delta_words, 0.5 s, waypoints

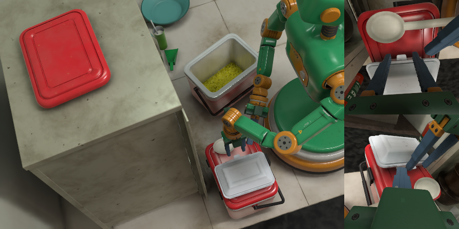R 68 1525 666, -27 39 -88, -95 -25 19, 0. L 13 1525 632, 3 99 -10, 96 0 29, 46. Camera 1807, -13 88 46, 99 15 0

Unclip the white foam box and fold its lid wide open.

R left 6 down 33 near 20 tipnear 3 tipright 1 L right 2 down 25 near 10 ccw 1 tipleft 1
